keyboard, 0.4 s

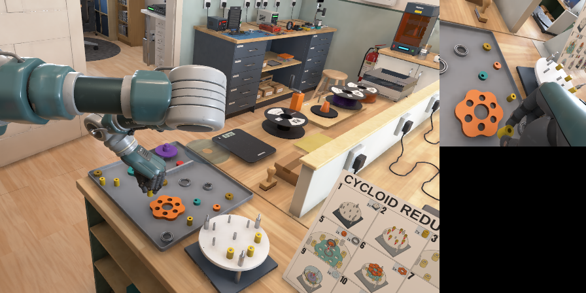R -120 562 691, 0 100 0, 100 0 -7, 3, tips 15 33 124, 16 57 126, 6 44 65, -9 40 57, -21 40 52. Base. Camera 659, 6 51 86, 99 -12 0

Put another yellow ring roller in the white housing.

> d68 r26 s59 x3 middle 0 1 -3 ring -1 2 -1 little 0 1 -1
